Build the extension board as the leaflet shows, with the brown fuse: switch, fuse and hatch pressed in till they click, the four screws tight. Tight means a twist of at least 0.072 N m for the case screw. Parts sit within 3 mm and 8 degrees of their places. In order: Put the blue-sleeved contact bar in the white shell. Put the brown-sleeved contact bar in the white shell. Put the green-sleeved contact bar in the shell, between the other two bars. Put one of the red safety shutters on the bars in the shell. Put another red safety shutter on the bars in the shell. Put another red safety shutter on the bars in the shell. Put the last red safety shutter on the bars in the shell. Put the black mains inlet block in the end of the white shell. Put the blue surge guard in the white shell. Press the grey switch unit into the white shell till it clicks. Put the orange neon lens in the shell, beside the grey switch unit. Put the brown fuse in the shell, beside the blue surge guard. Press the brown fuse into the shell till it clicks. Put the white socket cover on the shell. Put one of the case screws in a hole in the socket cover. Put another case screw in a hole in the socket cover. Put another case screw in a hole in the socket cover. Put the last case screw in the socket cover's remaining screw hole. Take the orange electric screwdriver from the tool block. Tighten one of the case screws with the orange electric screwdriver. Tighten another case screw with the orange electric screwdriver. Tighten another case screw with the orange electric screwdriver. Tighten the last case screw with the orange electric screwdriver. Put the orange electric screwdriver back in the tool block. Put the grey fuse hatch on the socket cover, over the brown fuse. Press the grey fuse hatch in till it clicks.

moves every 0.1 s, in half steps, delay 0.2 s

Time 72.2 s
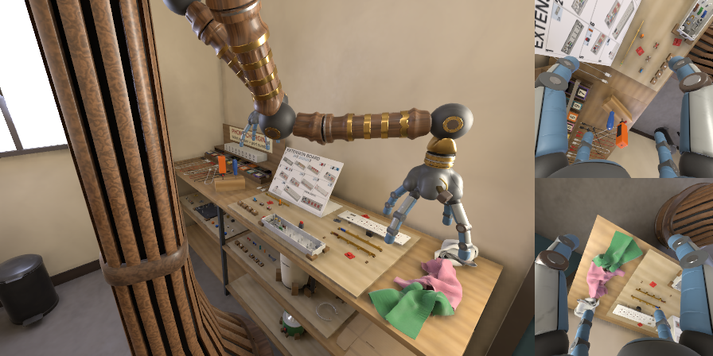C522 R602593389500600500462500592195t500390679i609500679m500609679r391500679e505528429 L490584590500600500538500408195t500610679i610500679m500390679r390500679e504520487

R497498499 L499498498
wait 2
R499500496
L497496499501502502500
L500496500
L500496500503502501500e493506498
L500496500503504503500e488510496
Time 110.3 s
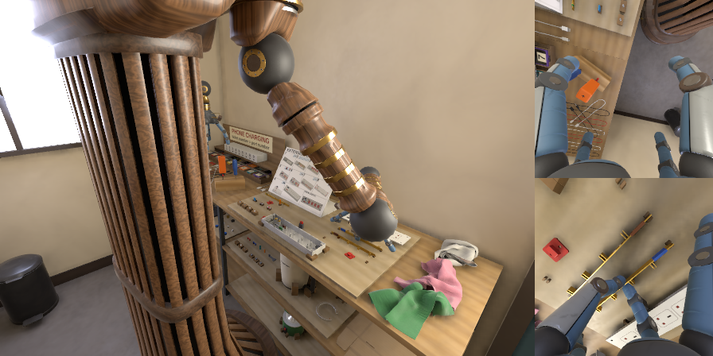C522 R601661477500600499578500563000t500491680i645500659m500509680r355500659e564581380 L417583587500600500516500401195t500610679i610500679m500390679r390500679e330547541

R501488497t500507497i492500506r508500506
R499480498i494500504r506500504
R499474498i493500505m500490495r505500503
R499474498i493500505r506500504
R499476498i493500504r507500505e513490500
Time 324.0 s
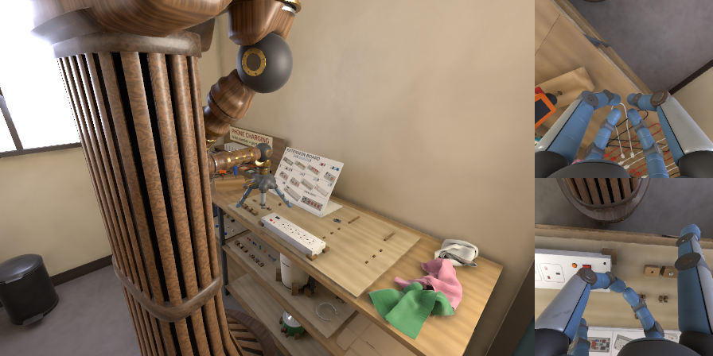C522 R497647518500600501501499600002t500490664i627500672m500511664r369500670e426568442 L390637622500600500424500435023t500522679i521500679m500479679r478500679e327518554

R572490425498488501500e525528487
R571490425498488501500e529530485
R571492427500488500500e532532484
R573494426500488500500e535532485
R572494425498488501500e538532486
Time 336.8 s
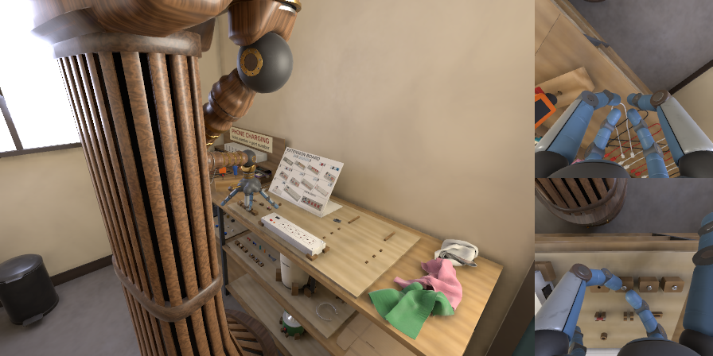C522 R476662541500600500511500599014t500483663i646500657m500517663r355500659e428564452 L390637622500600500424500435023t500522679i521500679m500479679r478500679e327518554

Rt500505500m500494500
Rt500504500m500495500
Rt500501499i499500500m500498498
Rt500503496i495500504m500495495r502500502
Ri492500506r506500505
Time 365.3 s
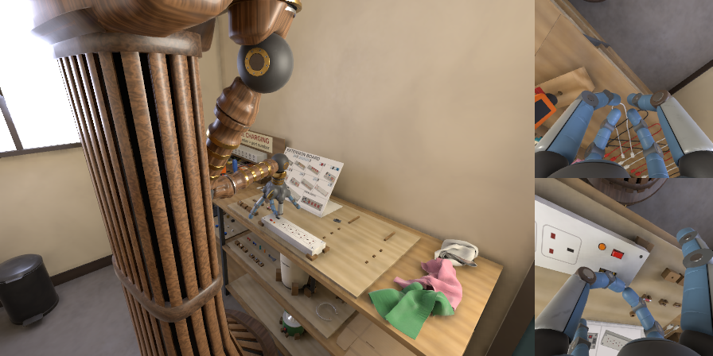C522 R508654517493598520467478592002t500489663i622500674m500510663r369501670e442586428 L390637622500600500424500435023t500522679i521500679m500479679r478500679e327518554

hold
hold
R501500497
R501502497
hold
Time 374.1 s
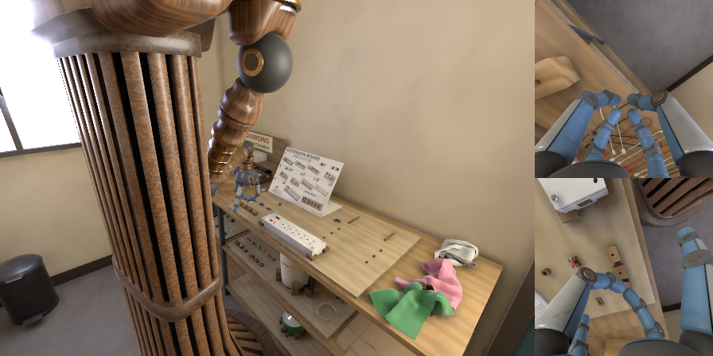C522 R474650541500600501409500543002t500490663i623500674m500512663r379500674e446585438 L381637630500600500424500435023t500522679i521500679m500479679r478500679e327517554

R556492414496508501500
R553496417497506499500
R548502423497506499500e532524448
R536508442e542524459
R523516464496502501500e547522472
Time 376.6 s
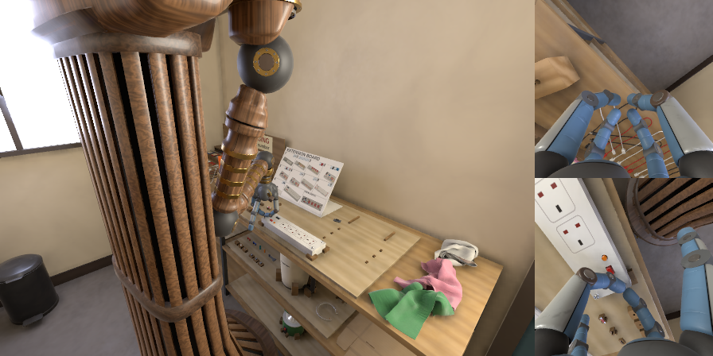C522 R497654507500600500414500551002t500490663i623500674m500512663r379500674e464599410 L381637630500600500424500435023t500522679i521500679m500479679r478500679e327518554

R494500500487500477500e487494524
R494502502487500477500e462484529
R494500502489500481500e453480530
R496500499493500488500e461482521
Re470486511
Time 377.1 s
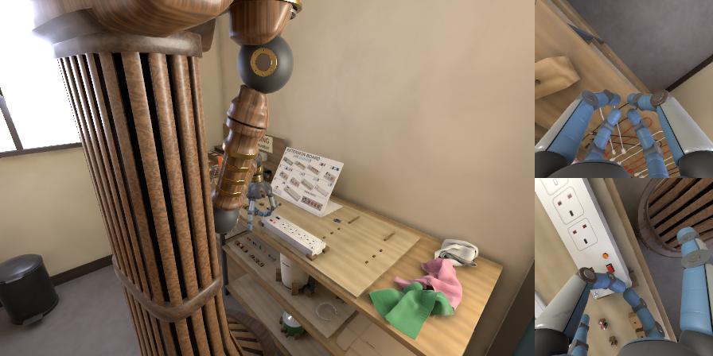C522 R495654508520597488416523549002t500490663i623500674m500512663r379500674e463598414 L381637630500600500424500435023t500522679i521500679m500479679r478500679e327518554

Re476490504
R501502497e479490506
hold
R499500496
R501500496505500507500e514508493
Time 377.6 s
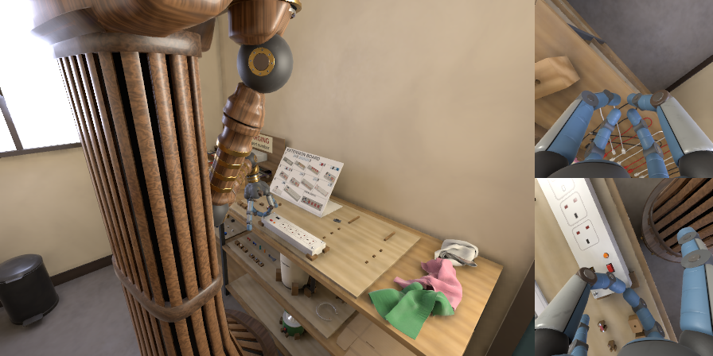C522 R495655508525596485418529549002t500490663i623500674m500512663r379500674e455595417 L381637630500600500424500435023t500522679i521500679m500479679r478500679e327518554

R504500494509500514500e521512488
R506498493511500517500t500503498i499500500m499494495e524512485
R506498493511500519500e520510486
R506498493511500519500e524510485
R506498493511500519500e530512483
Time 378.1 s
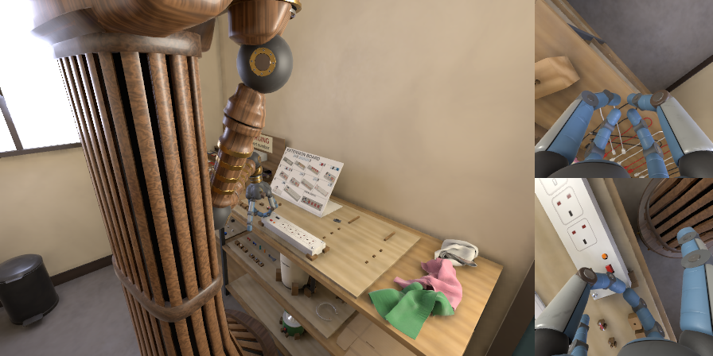C522 R495655508517598490416520550002t500490663i622500674m500512663r379500674e459597414 L381637630500600500424500435023t500522679i521500679m500479679r478500679e327518554

R506500493511500517500e527510486
R504500494507500514500e517506489
R502498495505500507500
R503498497
hold
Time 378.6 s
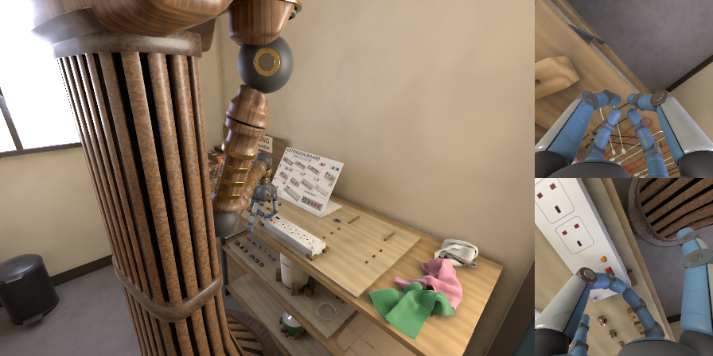C522 R496655507501600499414501551002t500490663i621500674m499511663r379500674e465599409 L381637630500600500424500435023t500522679i521500679m500479679r478500679e327518554

hold
R499500498
R499502498499500503500
hold
R501500496500500500500
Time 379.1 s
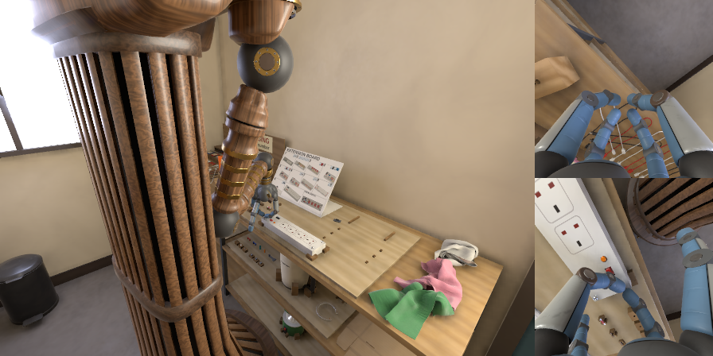C522 R496655507500600500414500551002t500490663i621500674m499511662r379500674e465599409 L380637630500600500424500435023t500522679i521500679m500479679r478500679e327518554

hold
hold
Rm501496497 L501480497500502500500t500502500i503500500m500497500r497500500
Rt500501499m500498499 L505460496500506500500t500508500i508500500m500492500r492500500
Rt500499500m500501500 L512436493500510500500t500513500i514500500m500487500r487500500
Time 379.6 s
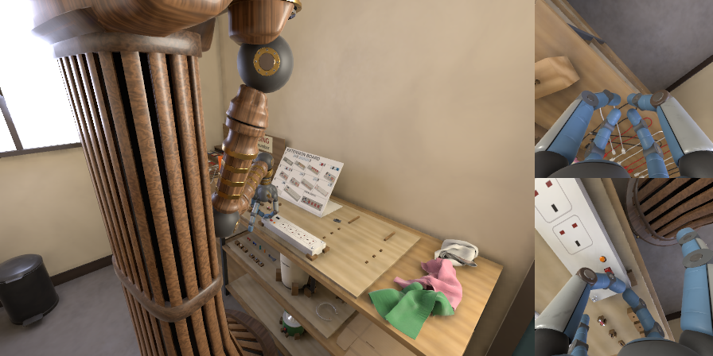C522 R496655507500600500414500551002t500490663i621500674m499512663r379500674e465599409 L380637630500600500424500435023t500522679i521500679m500479679r478500679e327518554

Rt500498500m500502500 L521420492500514500500t500517500i517500500m500483500r483500500e494452507
Rt500497500m500503500 L538418488500516500500e500452511
R501498497t500495500i503500498m500504500r497500498 L557424486500518500500e508456516
R501488497t500495500i513500492m501503500r487500492 L570436483500518500500
R499476498i518500488r482500488 L578444480498518501500
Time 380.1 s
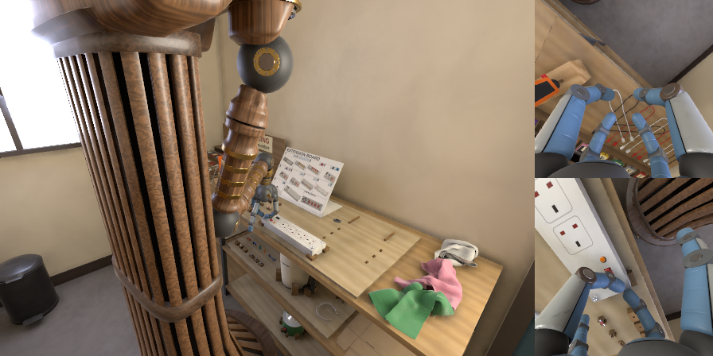C522 R496655507500600500414500551005t500489663i621500674m499513663r379500674e465599409 L386620629500600500418500443057t500539679i537500678m500463679r462500678e325507555

R499470498i518500488r482500488 L584452478498518501500
R501472497i513500491r487500491 L585456477498518501500e536478534
R499482498i507500494 L588460478499518498500e541478536
R499494496i504500497r497500497 L589466476499518498500
Rr499500499 L585480477500518500500
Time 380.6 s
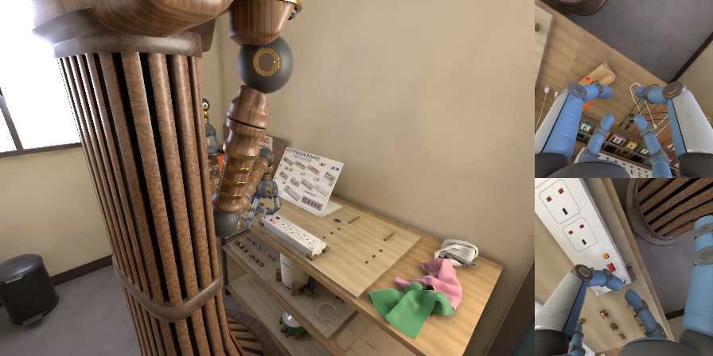C522 R496650507500600500414500551013t500484663i642500661m500516663r358500661e466600410 L407606624499600500409499458062t500541679i540500679m500459679r459500679e332499562

Rr499500499 L579496477500516500500
Rr495500496 L552512485499510498500
Rr496500496 L523520492
Rr498500498 L505516496
L501506497e505504502
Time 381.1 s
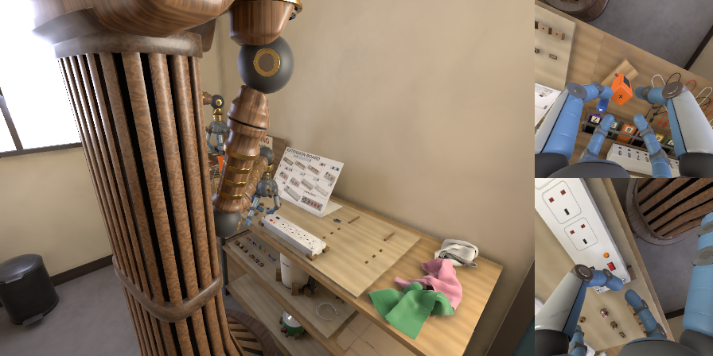C522 R496649507500600500414500551013t500484663i646500658m500516663r356500660e466600410 L428603620499600500404500472062t500541679i540500679m500459679r459500679e342499570

Le506494504
hold
hold
L499498496
hold
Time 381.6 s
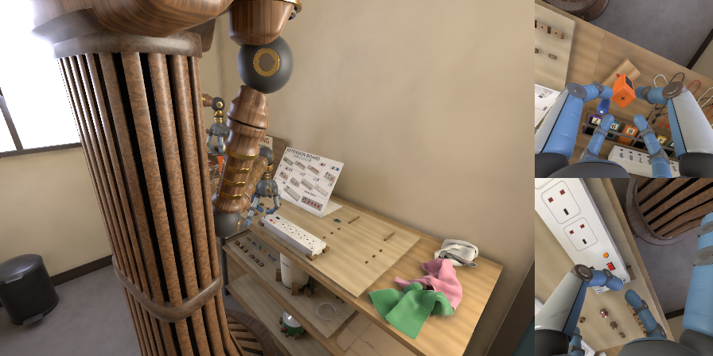C522 R496649507500600500414500551013t500484663i646500658m500516663r354500657e466600410 L429605620500600500404500472062t500541679i540500679m500459679r459500679e343499571

hold
hold
hold
hold
L499512492501504502500
L498528490
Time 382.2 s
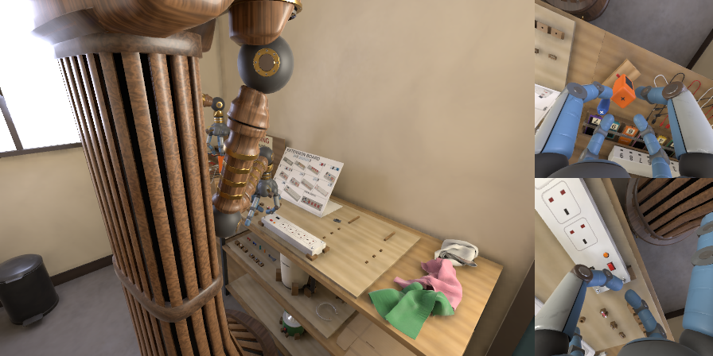C522 R496649507500600500414500551013t500484663i646500658m500516663r354500657e466600410 L429605619500600500404500472062t500541679i540500679m500459679r459500679e343499571

L501536491500502500500
L501538496
L501540496
L499538498
L499530498
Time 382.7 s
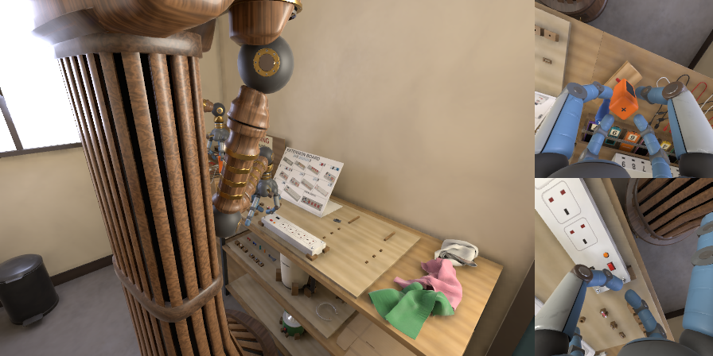C522 R496649507500600500414500551013t500484663i646500658m500516663r354500657e466600410 L428614618500600500403500474062t500541679i540500679m500459679r459500679e344504571

L501520496
L501508496
hold
hold
L499498498t500497500i498500500m500503500r502500500
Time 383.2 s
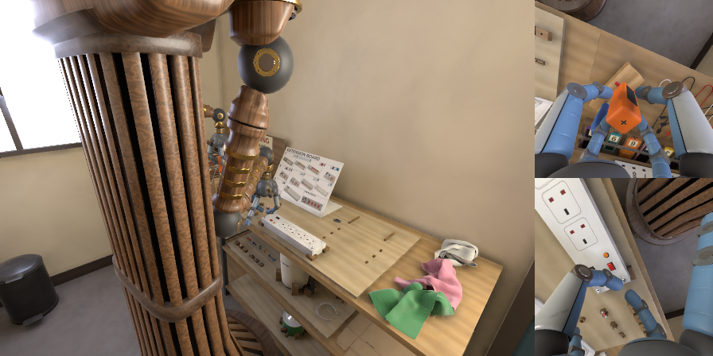C522 R496649507500600500414500551013t500484663i646500658m500516663r354500657e466600410 L428621618500600500403500474062t500541679i540500679m500459679r459500679e345509570

Lt500494500i496500500m500505500r504500500
Li496500500r504500500
Lt500494500i496500500m500505500r504500500
Lt500494500i496500500m500505500r504500500
Lt500494500i496500500m500505500r504500500
Lt500494500i495500500m500505500r505500500
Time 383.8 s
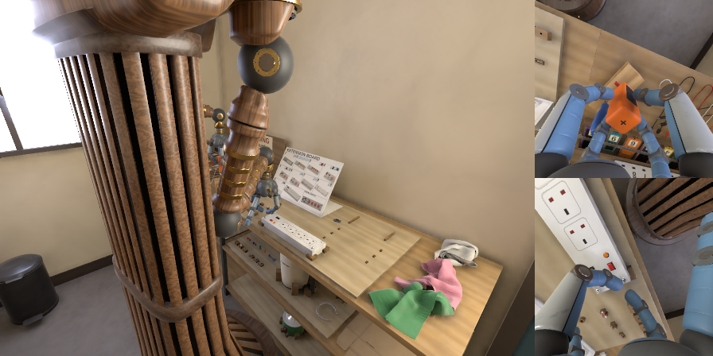C522 R496649507500600500414500551013t500484663i646500658m500516663r354500657e466600410 L428621618500600500403500474052t500535679i537500679m500464679r463500679e345510570

Lt500494500i495500500m500505500r505500500
Lt500494500i495500500m500505500r505500500
Lt500500499i495500500m500500499r505500500
Li495500500m500500499r505500500
Lt500492496i493500497m500509496r507500497
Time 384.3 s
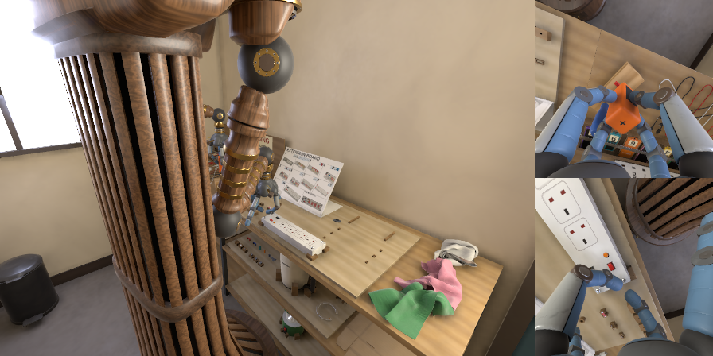C522 R496649507500600500414500551013t500484663i646500658m500516663r354500657e466600410 L428621618500600500403500474039t500527680i530500679m500469680r470500679e345509570

Lt500480491i478500488m500526488r522500488
Lt500470484i464500476m500539477r535500477
L501496497t500469481i460500472m500543472r539500473
L501490497
L501480497t500470482e498486501
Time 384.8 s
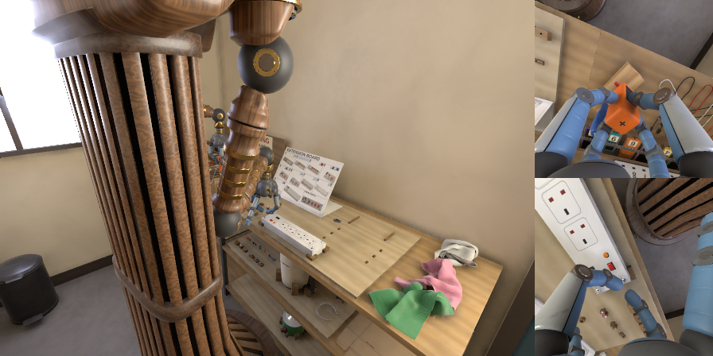C522 R496649507500600499414500551013t500484663i646500658m500516663r354500657e466600410 L428621618500600500403500474035t500525679i528499678m500470679r473500678e345510570

L501466496i461501474e499478503
L501456496e496474501
L501448496
L501444497
L501444497
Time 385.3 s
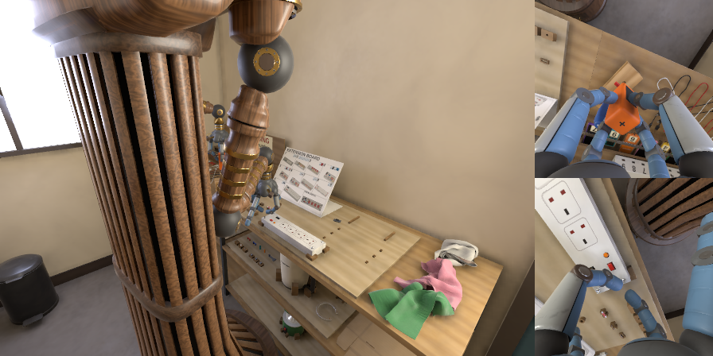C522 R496649507500600499414500551013t500484663i646500658m500516663r354500657e466599410 L428614618500600500403500474035t500525678i527499678m500470679r473499678e344505571

L501448497
L499456498
L501464497e501478502
L501476497
hold
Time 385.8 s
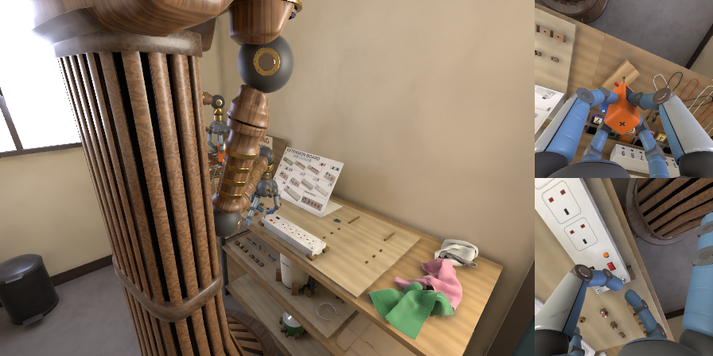C522 R496649507500600499414500551013t500484663i646500658m500516663r354500657e466599410 L428602618500600500403500474035t500525678i527499678m500470679r473499678e342498570

hold
L501496496
hold
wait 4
L501494497
hold
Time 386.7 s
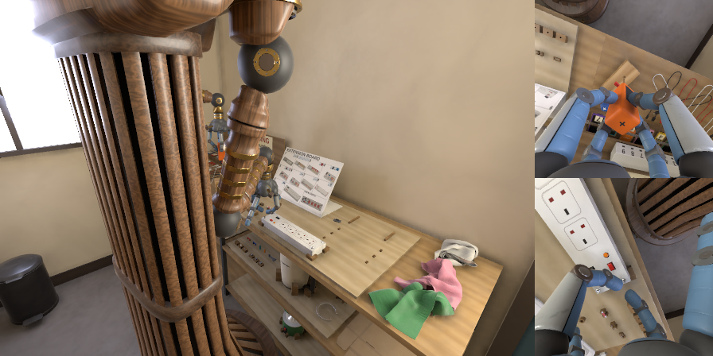C522 R496649507500600500414500551013t500484663i646500658m500516663r354500657e466600410 L428599618500600500403500474035t500525678i527499678m500470679r473499678e342496570

Lt500471483i461501473r539501473
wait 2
R515486488 L511488483
R532476478 L526480465
R556476462 L546480440
R577480448e508502493 L560486420e524498514
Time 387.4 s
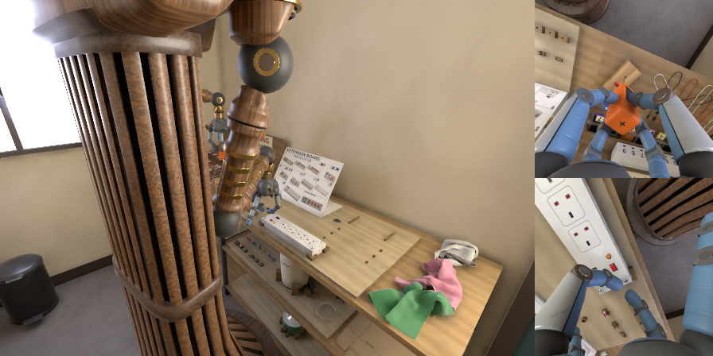C522 R499647506500600500414500551013t500484663i646500658m500516663r354500657e466600410 L430598617500600500403500474035t500525679i527499678m500470679r473499678e342496570

R588484444e507502495 L568494411e533500520
R592488443e512504498 L568498411e538506522
R591490441e518506498 L568500411e542512523
R591492441e523506500 L566500412e548516525
R591494441e527506503 L565502410498500501500e555518527
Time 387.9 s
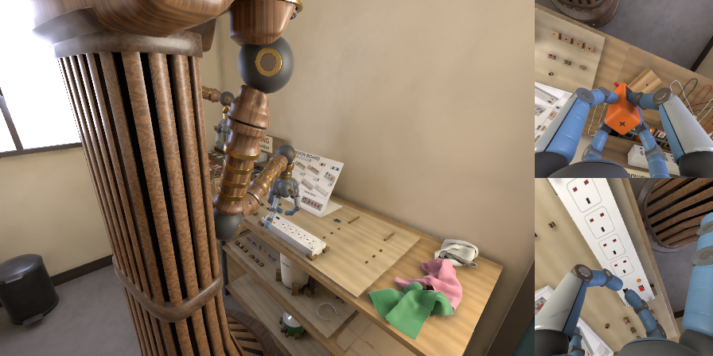C522 R520643493499600500414499551013t500484663i646500658m500516663r354500657e467600407 L447597595499600501403499474035t500525679i527499678m500470679r473499678e349495574

R591494441e531508504 L567502409e561520527
R590494444e538508505 L568502411497502499500e567522527
R592492443e544510505 L568502411e571524525
R591494441e546510504 L567502409498500501500e579526524
R588494442 L564502413e582526521
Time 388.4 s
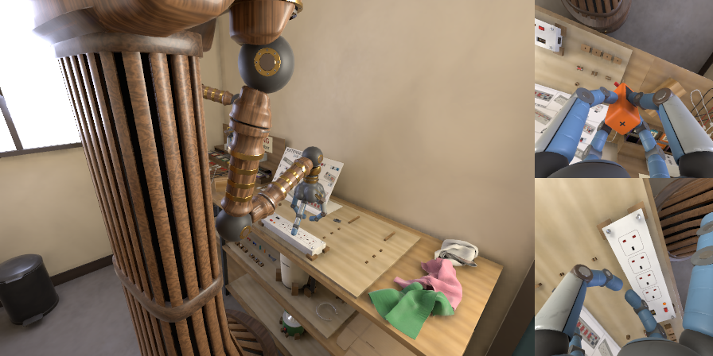C522 R543641479499600500414499551013t500484663i646500658m500516663r354500657e474602408 L464598574499600500403499474035t500525679i527499678m500470679r473499678e364500581

R574496452 L555502424e574522516
R563496458 L546502439e564518511
R556496462e534502507 L541500444e558518508
R548496468e523500517 L535500451e553518504
R539498473e515500522 L530500459e544514503
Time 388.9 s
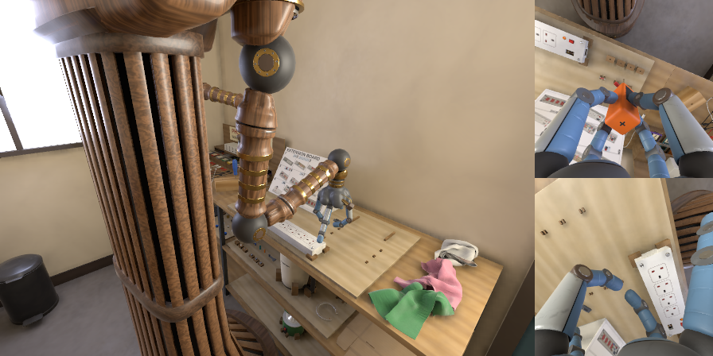C522 R567640465499600500414500551013t500484663i646500658m500516663r354500657e485604408 L481600552498600499403498474035t500525679i527499678m500470679r473499678e385506587

R534498477e511500524 L526500465e539512503
R534498477e513498523 L523500464497500499500e539512501
R534498477e515498522 L523498464
R534496477e516498520 L525498463
R536496476e520498518 L527500463
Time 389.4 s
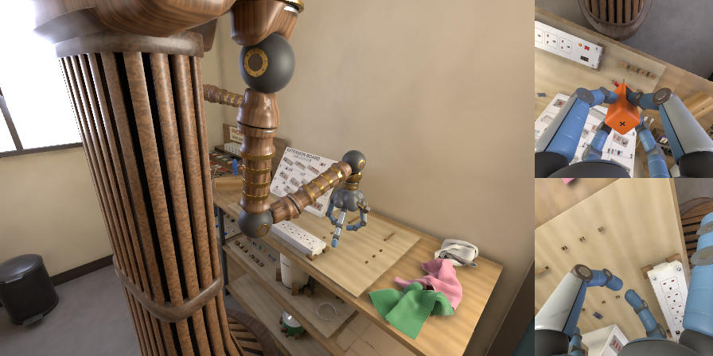C522 R577640458499600500414500551013t500484663i646500658m500516663r354500657e489604414 L489601542499600498403498474035t500525679i527499678m500470679r473499678e397509588

R537498474e521500518 L529500462
R537498474e523500515 L529500462
R535498474e524498513 L527500463
R527498480e521500505 L519500472
R513500489e513502495 L511500483
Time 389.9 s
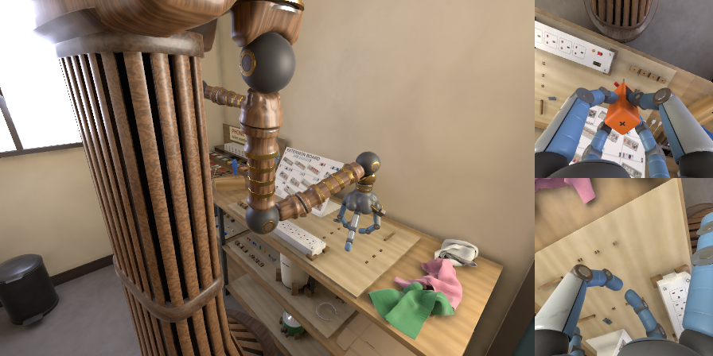C522 R588639452499600500414500551013t500484663i646500658m500516663r354500657e495603419 L497601532499600498403498474035t500525679i527499678m500470679r473499678e409513587

R506498493 L505498490
R505498496 L502496493
R504500494 L502496493
R504500494 L504498492
R504500494 L505498492t500472483i460501472
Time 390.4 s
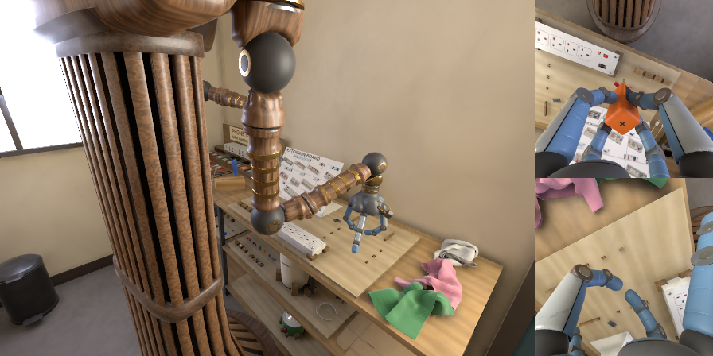C522 R592639450500600499414500551013t500484663i646500658m500516663r354500657e499603418 L499602528499600498403498474035t500525679i527499678m500470679r473499678e415514587

R504500494501500497500 L505498492
R504500492e509502484 L504498492
R504498494e515502477 L503498490
R504498494e518502479 L503498490
R505500492e516502479 L504498492
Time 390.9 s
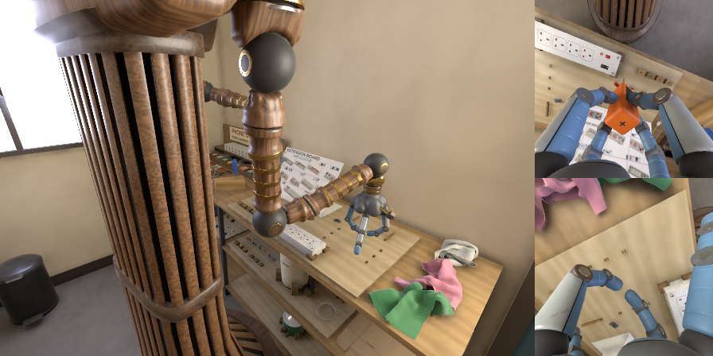C522 R593639449501600500414501551013t500484663i646500658m500516663r354500657e500604416 L501602527499600498403498474035t500525679i527499678m500471679r473500678e417515586

R504500492e515502477 L504498492
R515494499503500497500 L504496492
R528488507504500492500 L503498490
R528488507504498492500e582492381 L503498490
R516492503e586482375 L505498490
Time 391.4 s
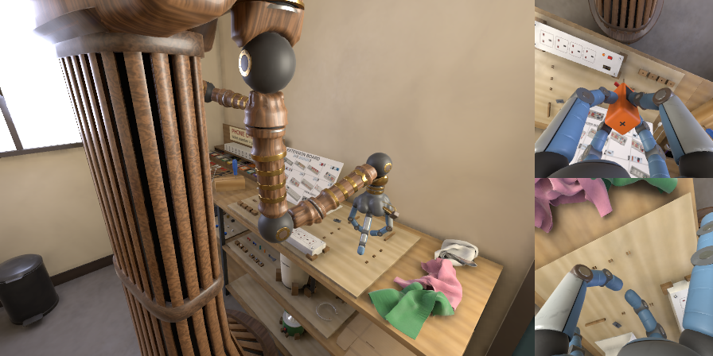C522 R597638449503600501414502551013t500484663i646500658m500516663r354500658e505604409 L502602525499600498403498474035t500525679i527499678m500471679r473500678e419516586

R502498493503498503500e584472380 L505498492
R490504484503500508500e581462383 L504498492
R481510477499502509500e574456394 L502498493
R486506480498502507500e551468435 L502498493
R497500486e525484476 L502498493
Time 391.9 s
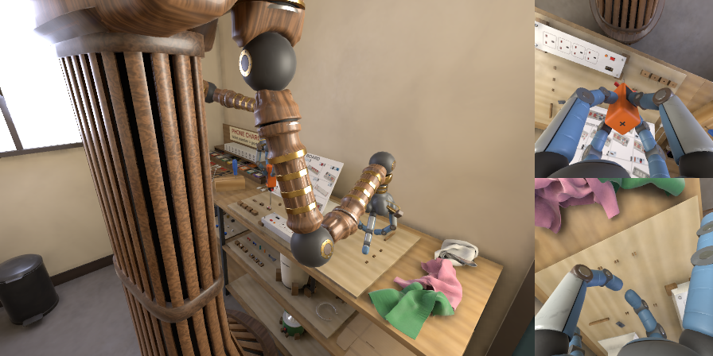C522 R599638448503600500414502550013t500484663i646500658m500516663r354500657e526599378 L504603523499600498403498474035t500525679i527499678m500471679r473500678e421516585

R502498495e512494493 L502498495
R503498497e512494498 L502498495
R504498494501500502500e512494498 L502498493
R504498494e511494496 L501496491
R524498483e534480477 L506500487
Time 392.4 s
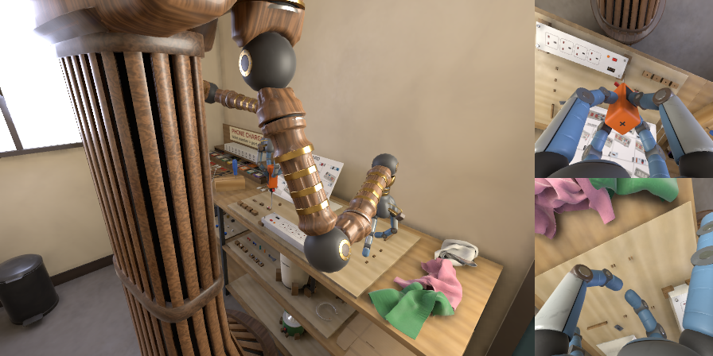C522 R599639445500600500414500551013t500484663i646500658m500516663r354500658e534594368 L505603522499600498403498474035t500525679i527499678m500471679r473500678e423517585

R558496460e571450444 L513506478
R584494446e595424427 L515506477501500502500
R591494441e595414429 L509502484
R591492441e572432452 Lt500472484r540501472
R589490442e549454476 L497498499
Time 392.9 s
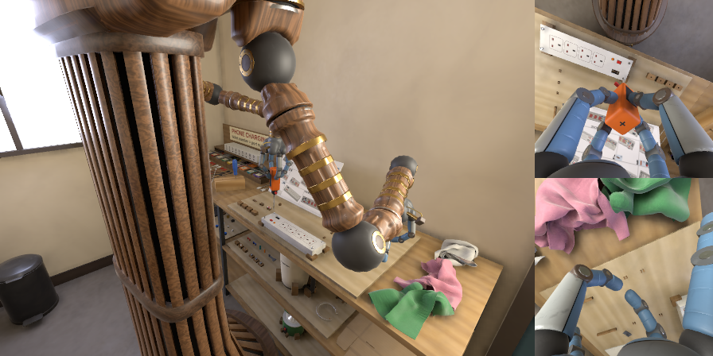C522 R613639437499600499414500551013t500484663i646500658m500516663r354500658e547584358 L508604517498600498403498474035t500525679i527499678m500471679r473500678e429518583

R586490445 L494496502499500498500
R584492446
R574494452
R555496465
R531496480
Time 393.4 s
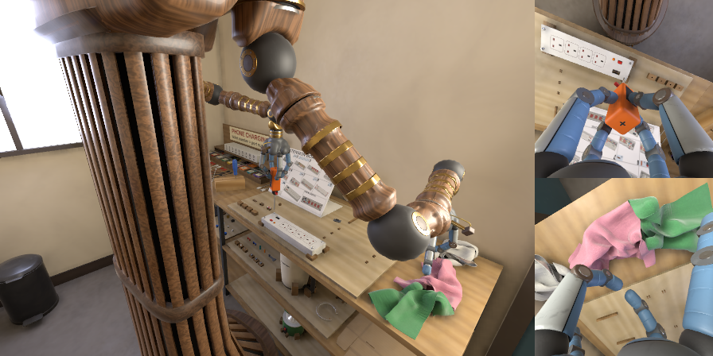C522 R638637422499600500414499551013t500484663i646500658m500516663r354500658e562570350 L508604517499600498403498474035t500525679i527499678m500471679r473500678e429519583

R510496492
hold
R496496499
hold
hold
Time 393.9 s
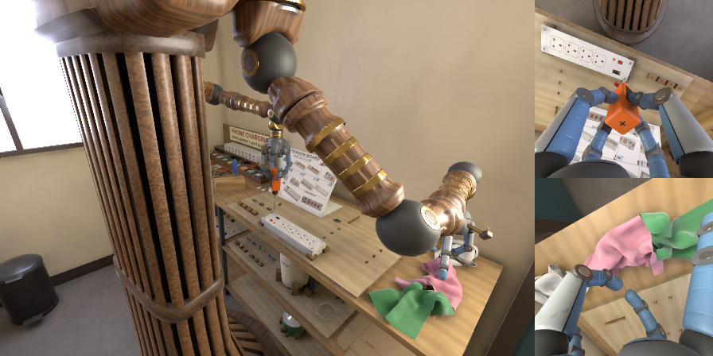C522 R644637418499600500414499551013t500484663i646500658m500516663r354500658e565567350 L509605517498600498403498474035t500525679i527499678m500471679r473500678e429519583

hold
R494498500 L496498501
hold
hold
L496498499
hold
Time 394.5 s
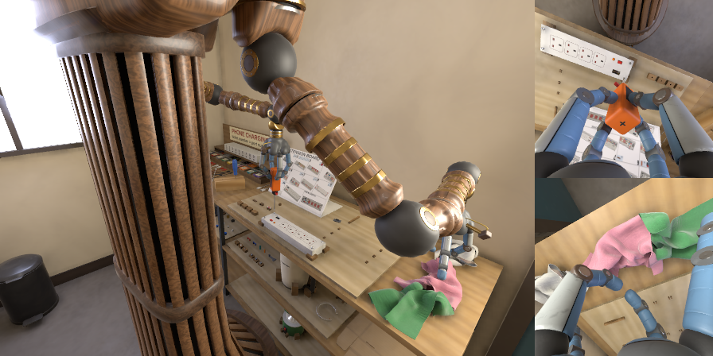C522 R644637418499600500414500551013t500484663i646500658m500516663r354500658e565567350 L509605517498600498403498474035t500525679i527499678m500471679r473500678e429519583

hold
L494504500502500499500
L490510502503500497500i460501471m501542473
L492510501
L493508498
L496508499
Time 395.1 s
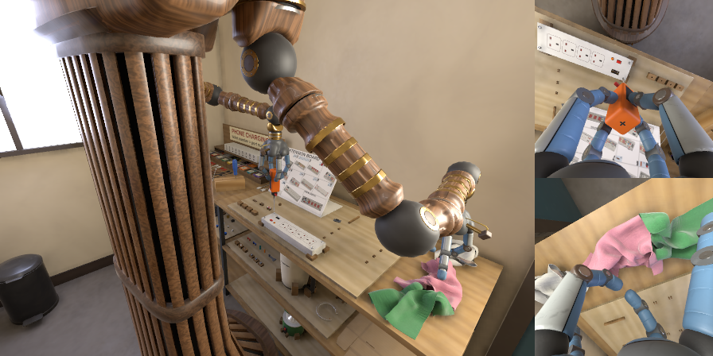C522 R644637418499600500414500551013t500484663i646500658m500516663r354500658e565567350 L508607518500600499403499474035t500525679i527500678m500471679r473500678e428520583

L498508501502500499500
hold
hold
hold
hold
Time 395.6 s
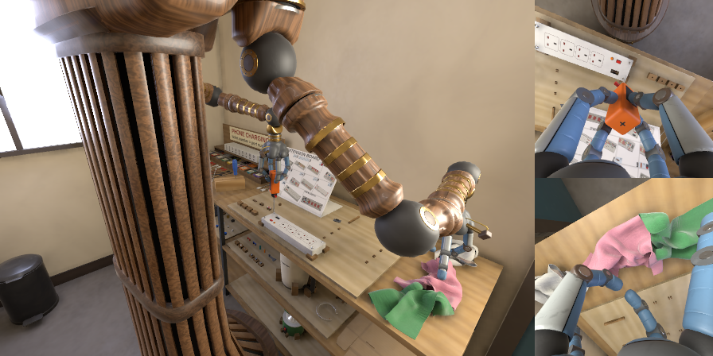C522 R644637418499600500414500551013t500484663i646500658m500516663r354500658e565567350 L508608517500600500403500474035t500525679i527500678m500471679r473500678e428521583

hold
hold
hold
hold
hold
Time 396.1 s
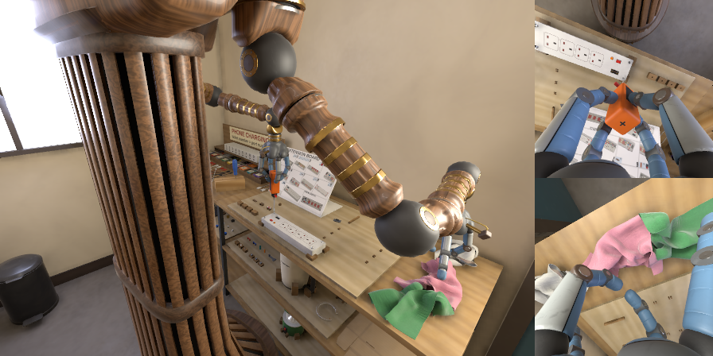C522 R644637418499600500414500551013t500484663i646500658m500516663r354500658e565567350 L508608518500600500403500474035t500525679i527500678m500471678r473500678e428521583

hold
L496500499
L496494499
L496488499t500473484m500541474r540501471
L496488501
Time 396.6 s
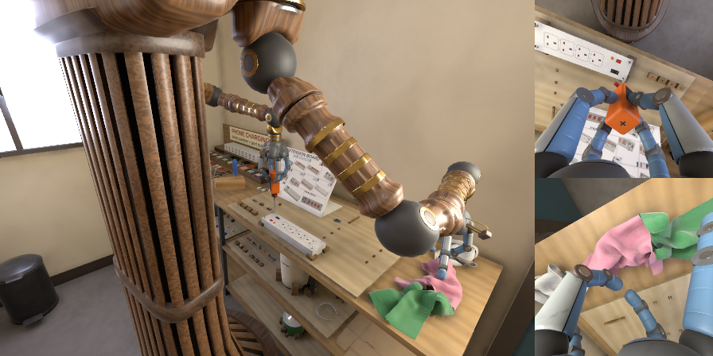C522 R644637418499600500414500551013t500484663i646500658m500516663r354500658e565567350 L508608518500600500403500474035t500525679i527500678m500471678r473500678e428521583

L495494504
L494500502
L496504501
L497506499
L497504499
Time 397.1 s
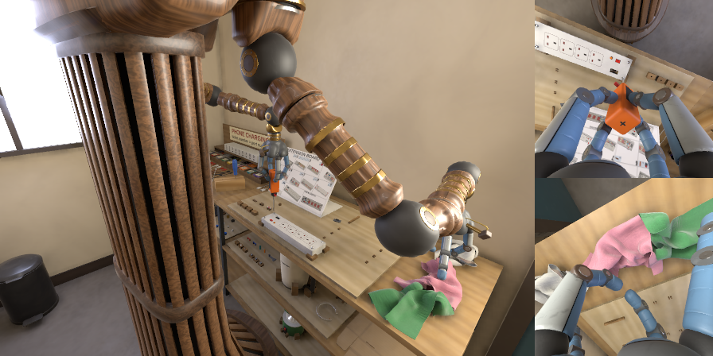C522 R644637418499600500414500551013t500484663i646500658m500516663r354500658e565567350 L507608518500600500403500474035t500525679i527500678m500471678r473500678e427520583

hold
hold
L496494499
L497488499
L499488498
L500494494
